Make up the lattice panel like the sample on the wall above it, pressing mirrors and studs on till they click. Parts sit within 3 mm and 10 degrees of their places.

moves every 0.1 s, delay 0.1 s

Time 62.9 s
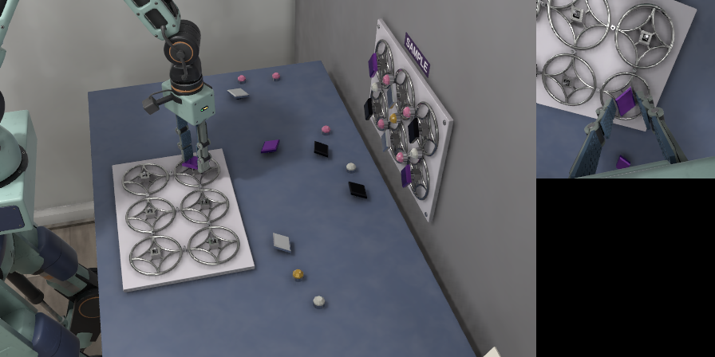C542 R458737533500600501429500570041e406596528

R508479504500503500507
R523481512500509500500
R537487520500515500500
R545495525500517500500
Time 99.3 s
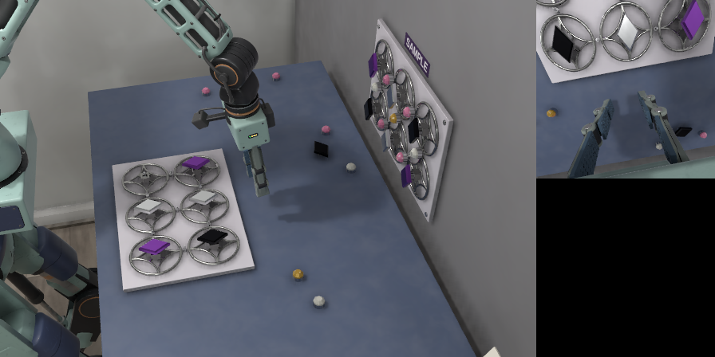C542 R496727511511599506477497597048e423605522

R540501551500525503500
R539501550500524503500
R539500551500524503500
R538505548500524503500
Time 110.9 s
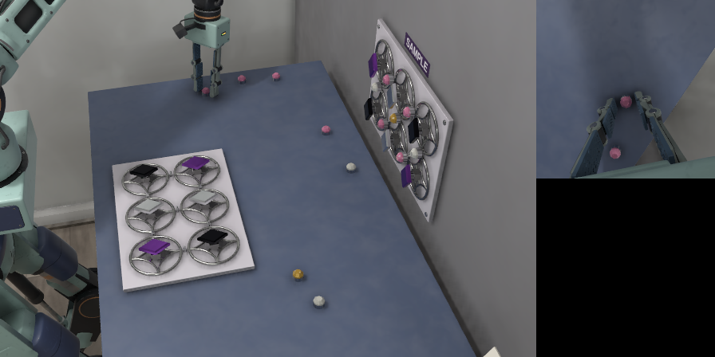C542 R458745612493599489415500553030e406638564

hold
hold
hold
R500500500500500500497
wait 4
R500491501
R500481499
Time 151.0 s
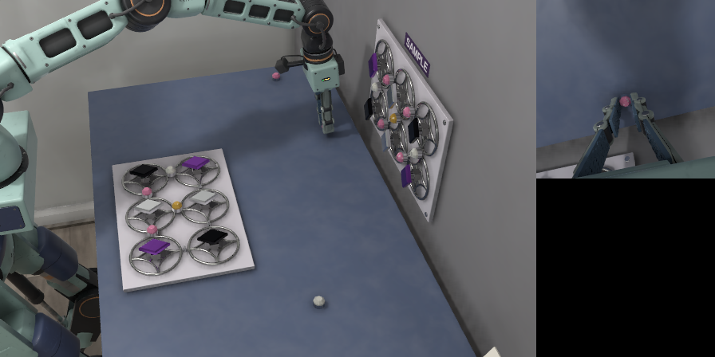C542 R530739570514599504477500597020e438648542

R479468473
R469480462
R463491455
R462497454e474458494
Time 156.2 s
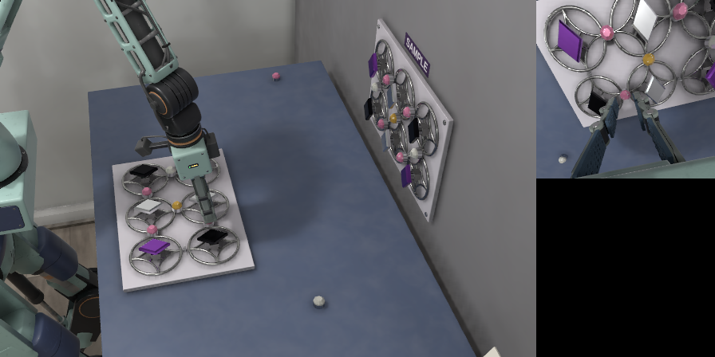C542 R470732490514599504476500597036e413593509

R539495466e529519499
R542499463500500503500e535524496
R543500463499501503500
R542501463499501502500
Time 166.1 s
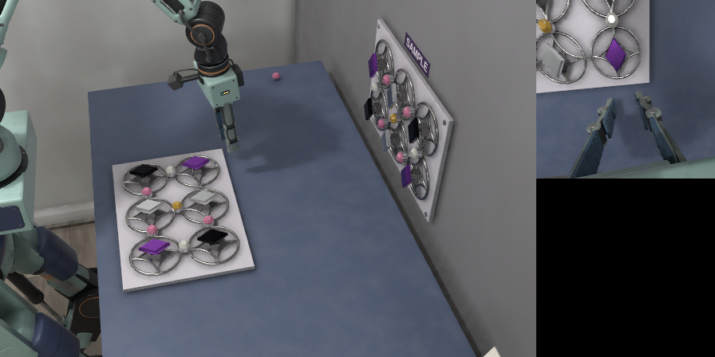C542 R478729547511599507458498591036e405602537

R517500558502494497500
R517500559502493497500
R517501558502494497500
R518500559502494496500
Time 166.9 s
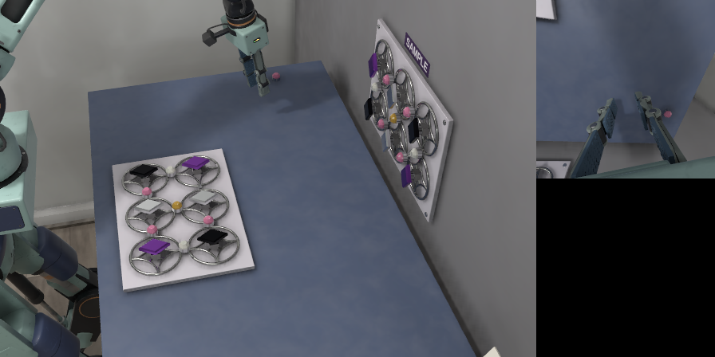C542 R492729598517598513441499581036e410624555

R518504559502493496500
R518510557502493497500
R514516545503495497500
R509520525502496498500
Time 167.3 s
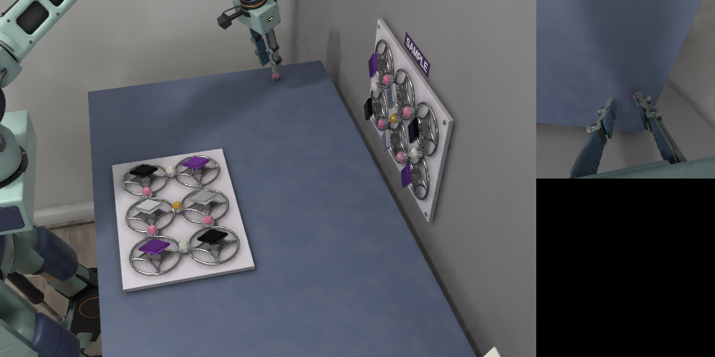C542 R499732622519597517434500575036e418645560

R505516510502498498500
hold
R500501501
R500499500
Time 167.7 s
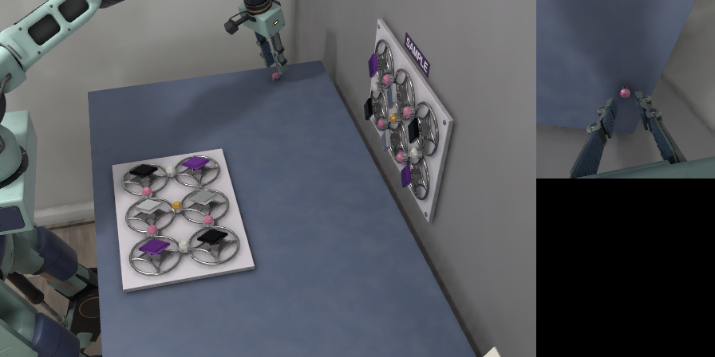C542 R501737627521596519432500573036e420650560

hold
hold
R500505500
R500511500
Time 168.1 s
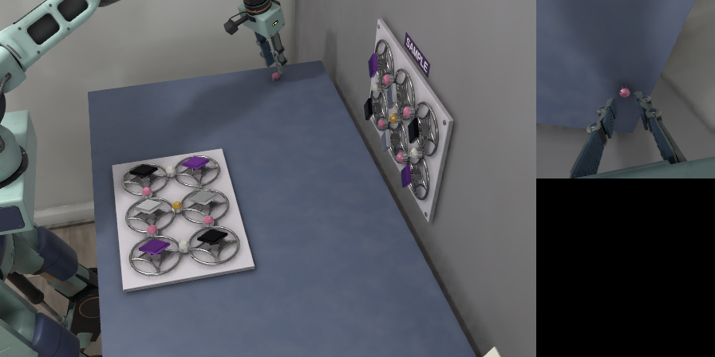C542 R501737627521596519432500573036e420650560

R500515500
R501514500
R500511500
R500506500
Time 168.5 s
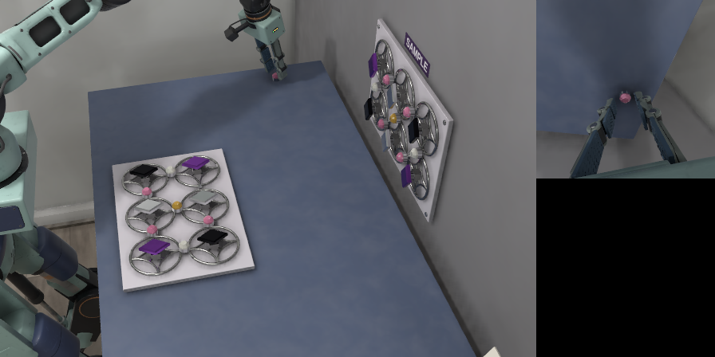C542 R501743627521596519432500573036e420653560

R500502500
hold
R500500500500499500482
hold
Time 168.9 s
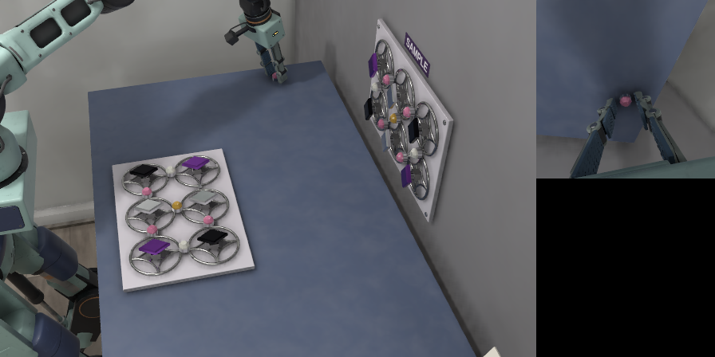C542 R501744627521596519432500573036e421653560

R500499500500500500500
hold
hold
hold
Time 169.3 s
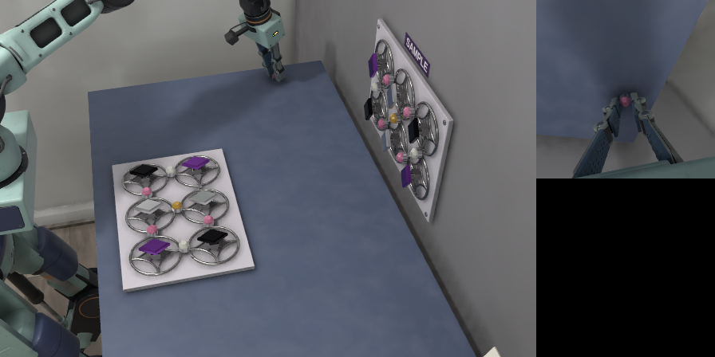C542 R501744627521596519432500573020e421653560

R500500500500500500497
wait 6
R500491500
R500481498
R497468492
R494462483500499500500
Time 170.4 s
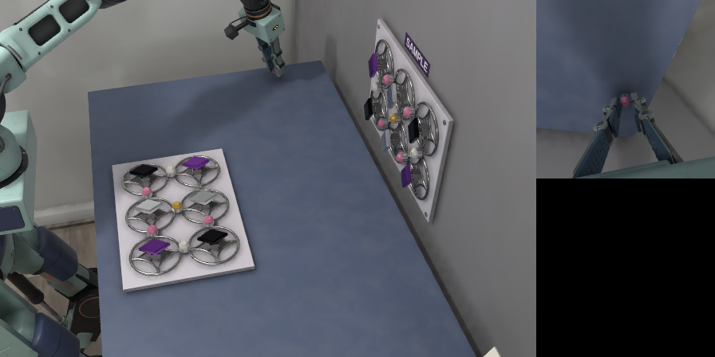C542 R501737625521596519432500573020e419647560

R488467469e480448493
R483481455499499500500e477446489
R479492446e479449484
R478498444499499501500e485456479
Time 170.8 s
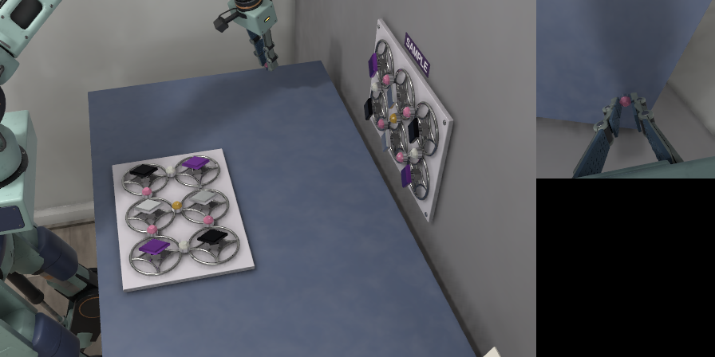C542 R494727608521596520430500572020e410623554

R478501443499498501500e489461476
R479501442
R479500444499499501500
R479501443499499501500
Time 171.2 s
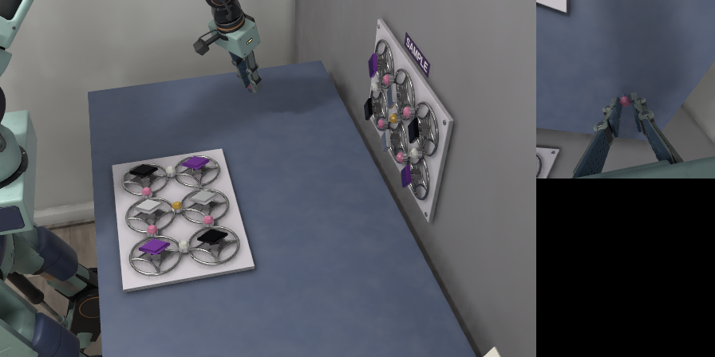C542 R485727583521596521429500570020e406607542

R478501442
R479500443499499501500
R479501442499499501500e496478467
R479501443499499501500e496481467
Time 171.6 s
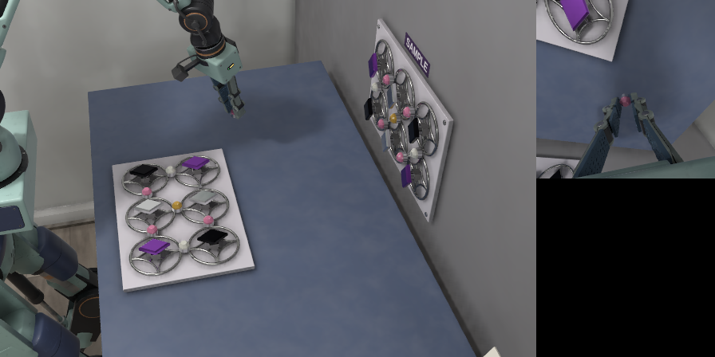C542 R476727559520596521428500569020e405596527

R478501443499499501500e497482465
R479500444500498501500e497484465
R479501443e497487465
R480503445499499500500
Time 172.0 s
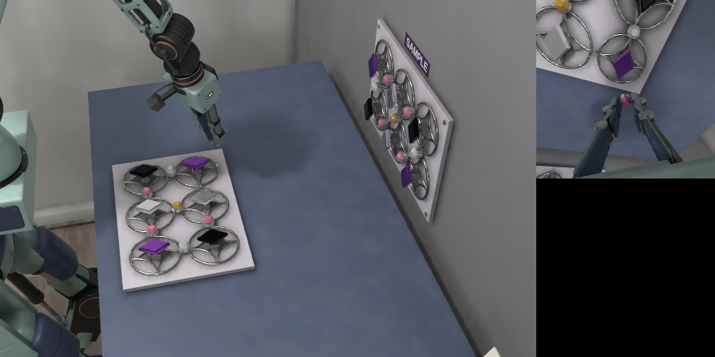C542 R466727534520596521426500568020e403588511

R482510454
R487517467499499501500
R494522482
R498522494
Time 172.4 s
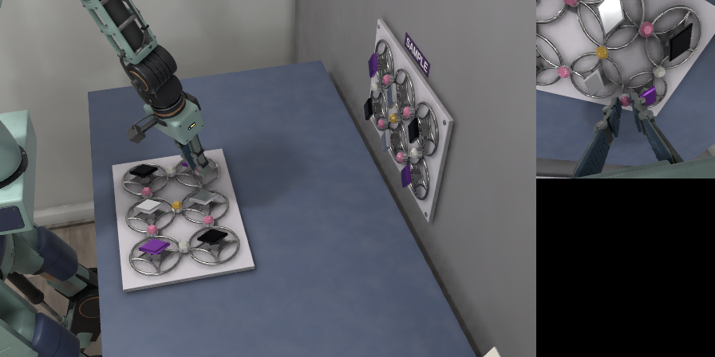C542 R461733519519596521426501567020e408588501

R499514499
hold
hold
R500501501
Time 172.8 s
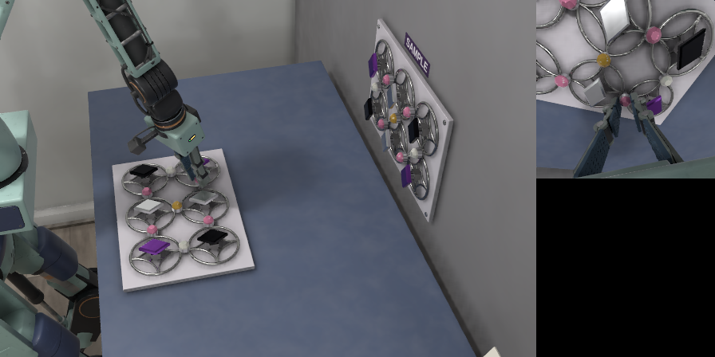C542 R461737518519596520426501567020e411590500

hold
R500500500
hold
R500501500
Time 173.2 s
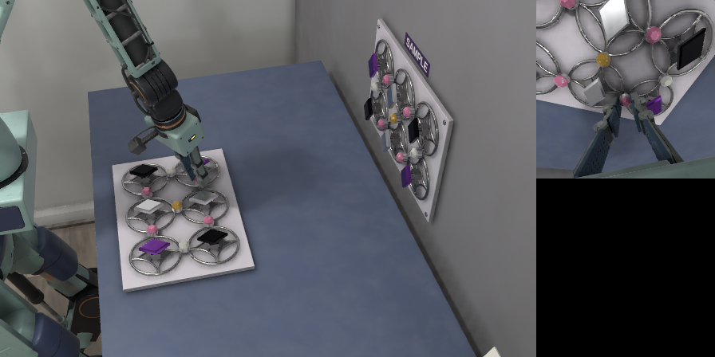C542 R461737518519596520426501567020e411590500

R500503500501500500490
R500504500501500500490
R500505500500500500490
R501504500
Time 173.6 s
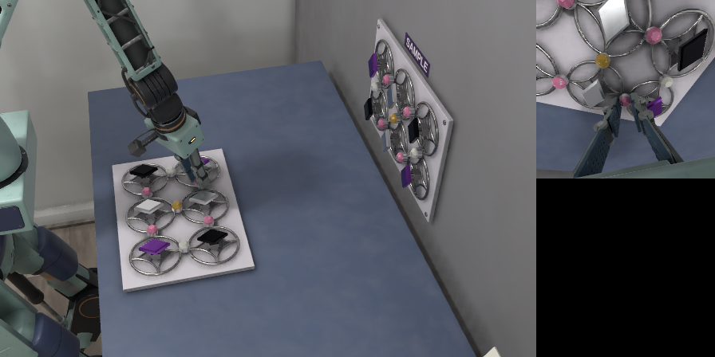C542 R461739519519596521426500567020e414591498

R500502500
hold
hold
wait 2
R500506500
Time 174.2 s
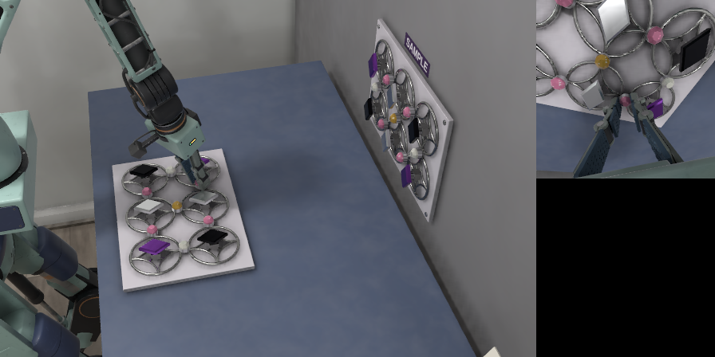C542 R461739519519596521426501567019e414591498

R500510500e512507491
R500508500e509505493
R500508500e508505497
Re507505499
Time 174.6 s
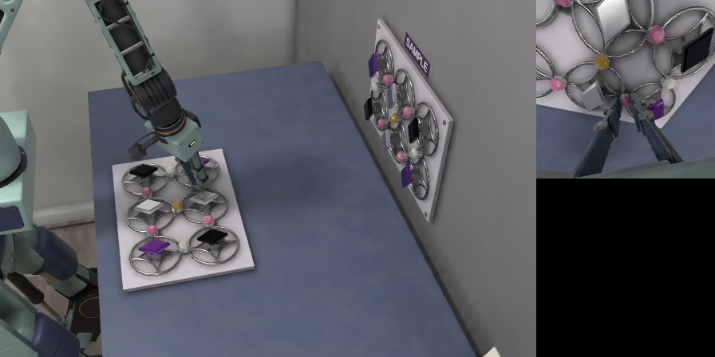C542 R461740519520596521426501567019e416592495

hold
hold
R500503500
R500499500
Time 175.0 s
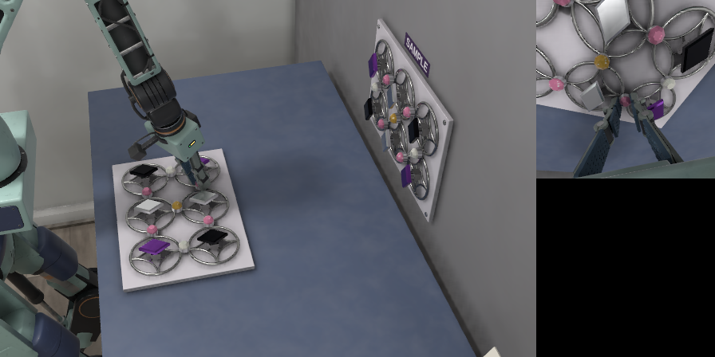C542 R461740519520596521426501567019e415592496

hold
hold
hold
R500498500500500500510
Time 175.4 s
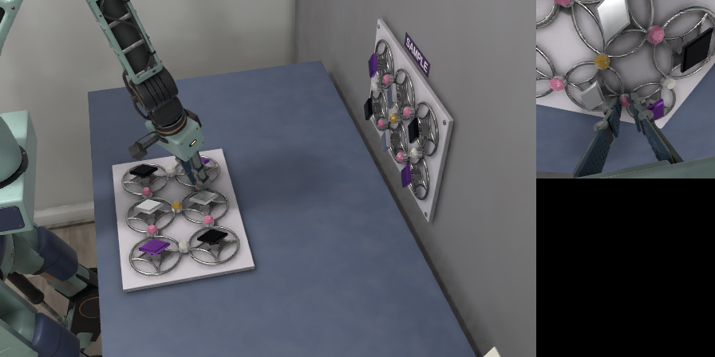C542 R461740519519596521426500567019e415592497

hold
hold
hold
R500494499
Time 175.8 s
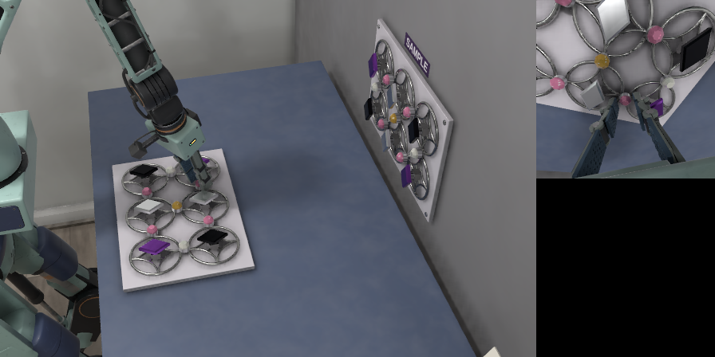C542 R461740519519596521426501567030e414592498

R500481499
R506469503500500500518
R516464506
R524463508
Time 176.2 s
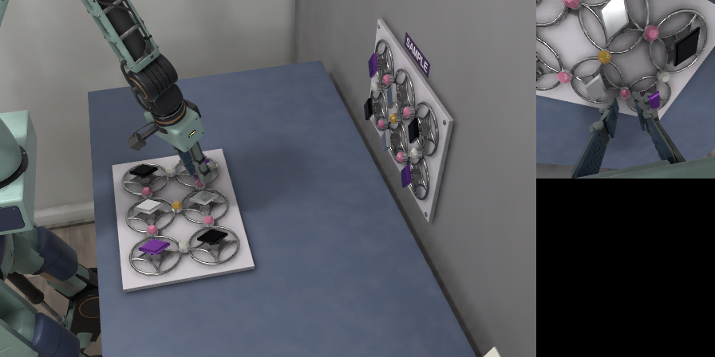C542 R462730519519596521426500567034e404587503

R526463508
R526463508
R526463509
R520472507
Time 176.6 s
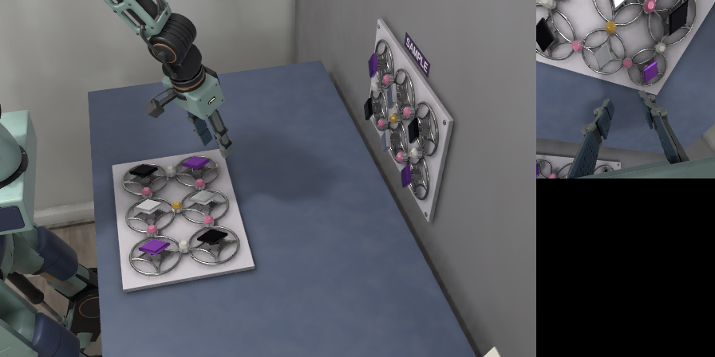C542 R474714523519596521426500567048e398585505

R510486503
hold
R500501500500500499500
hold
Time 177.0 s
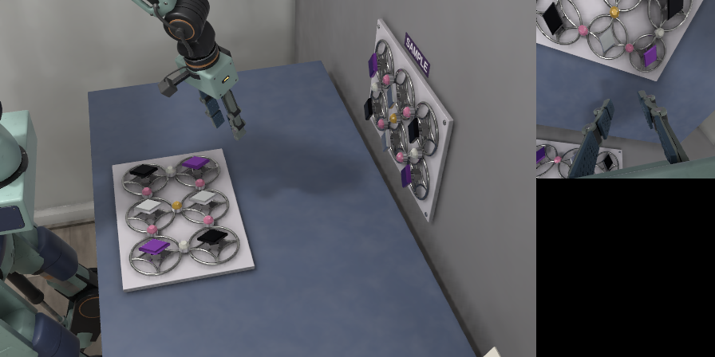C542 R477708524519596521426500567048e397585505

R500500501
hold
hold
hold
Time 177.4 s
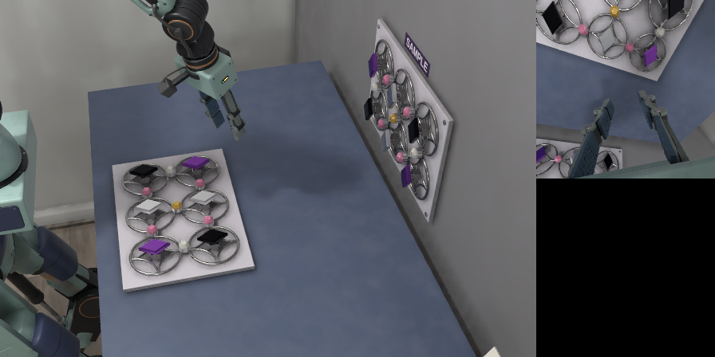C542 R477708524520596521426501567048e397585505

hold
hold
hold
hold
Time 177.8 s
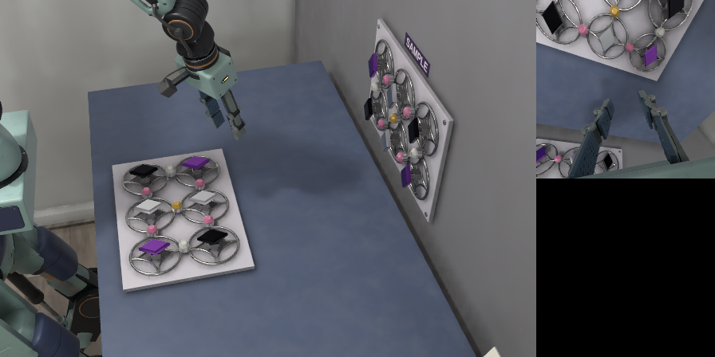C542 R477708524520596521426501567048e397585505

hold
hold
hold
hold
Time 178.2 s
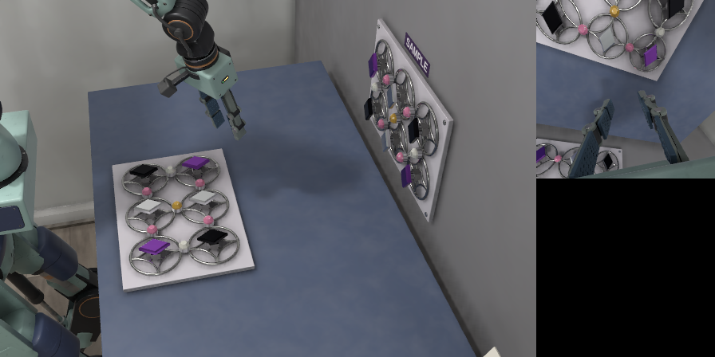C542 R477708524520596521426501567048e397585505

done
